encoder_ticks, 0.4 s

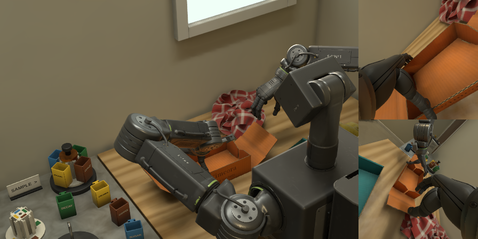R joints 121 63 -124 99 -41 55 120, 495 -233 150, 2 9 -100, 22 97 9, 44, tips 13 11 104, 20 68 105, 5 68 105, -8 34 55, -18 33 50. L joints 110 18 -124 108 58 -59 102, 524 18 52, 0 0 -100, -100 5 0, 81, tips 13 32 88, 18 -110 89, 3 -111 91, -10 -111 88, -26 -105 70. Torso joints 625. Base. Camera -640 781 1186, 70 -43 -57, -55 -83 -5
3423,2762,632,3175,1578,2674,3411,44,13,11,104,20,68,105,5,68,105,-8,34,55,-18,33,50,3302,2252,641,3276,2710,1379,3203,81,13,32,88,18,-110,89,3,-111,91,-10,-111,88,-26,-105,70,625,0,0,2048

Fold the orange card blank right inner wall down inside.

3296,2843,652,3114,1580,2683,3253,44,13,11,105,20,69,105,5,69,105,-8,34,55,-18,33,50,3296,2251,637,3276,2703,1380,3210,81,13,30,91,18,-104,94,4,-105,93,-11,-109,89,-26,-105,70,626,0,0,2048
